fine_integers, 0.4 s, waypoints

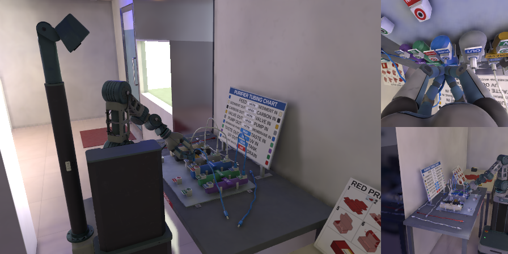R 258 -396 133, -30 -65 -70, 53 -73 44, 5, tips 0 -10 158, 10 0 159, 0 14 159, -13 0 158. Base. Camera -952 117 728, 87 -37 -32, -40 -92 -2
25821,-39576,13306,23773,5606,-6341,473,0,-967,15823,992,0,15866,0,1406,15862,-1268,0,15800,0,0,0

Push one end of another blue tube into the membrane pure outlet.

25798,-39575,12233,23758,5620,-6380,0,0,-240,15444,-104,0,15319,0,372,15362,-340,0,15382,-44,-1,0
